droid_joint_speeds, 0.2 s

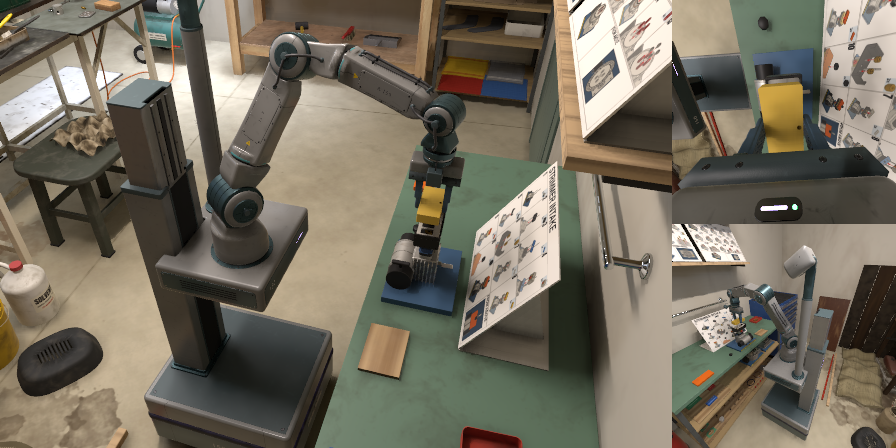R joints -51 25 -62 93 23 76 74, 536 39 237, -1 0 -100, 100 2 -1, 50. Torso joints 383. Base. Camera 621 -967 987, -23 74 -63, 96 30 0

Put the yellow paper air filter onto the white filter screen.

[0.06, 0.05, 0.03, -0.05, 0.04, 0.01, -0.02, 0.60, 0.000, 0.000, 0.000, 0.00]
